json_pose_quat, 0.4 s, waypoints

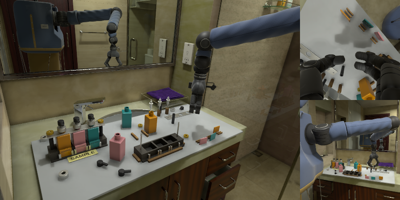R 703 -592 930, 0 1 -100, -52 86 1, 25, tips 0 -25 159, 15 23 160, -15 23 160. Base. Camera 192 242 1348, 67 -65 -37, -68 -73 6
{"arm": {"position": [0.703, -0.592, 0.930], "rotation": [0.001, 0.269, -0.963, -0.003], "gripper": 0.025, "thumb": [0.000, -0.025, 0.159], "index": [0.015, 0.023, 0.160], "middle": [-0.015, 0.023, 0.160]}, "base": [0.000, 0.000, 0.000]}

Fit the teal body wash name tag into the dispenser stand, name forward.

{"arm": {"position": [0.726, -0.667, 0.881], "rotation": [0.001, 0.300, -0.954, -0.001], "index": [0.015, 0.023, 0.161], "middle": [-0.015, 0.023, 0.161]}}
